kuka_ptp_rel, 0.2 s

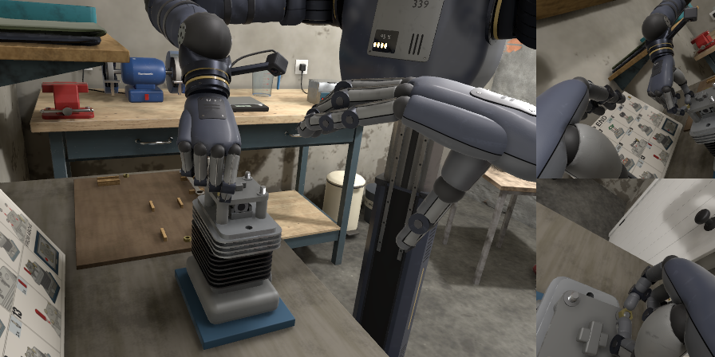R joints 83 34 -95 99 73 -46 17, 545 -26 1057, -1 0 -100, 60 80 0, 2, tips 18 36 106, 18 60 107, 6 45 62, -10 42 56, -22 42 51. L joints 52 36 -27 64 120 -87 -74, 593 197 1167, 3 -65 -76, -3 76 -65, 96, tips 15 12 123, 21 -106 124, 4 -107 125, -13 -107 121, -28 -103 103. Torso joints 835. Base. Camera 895 335 1286, -72 -58 -36, -65 76 7

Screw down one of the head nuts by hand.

R: PTP_REL {A1 0.03, A2 -0.37, A3 -0.06, A4 1.10, A5 -4.32, A6 -1.54, A7 6.97}
R: GRIP(4.7)
R: SET_thumb({thumb_x 0.2, thumb_y -3.8, thumb_z 1.0})
R: SET_index({index_x -0.4, index_y 4.0, index_z 0.9})
R: SET_ring({ring_x 0.9, ring_y -0.9, ring_z 0.9})
L: PTP_REL {A1 0.04, A2 0.04, A3 0.04, A4 -0.07, A5 0.06, A6 -0.09, A7 -0.01}
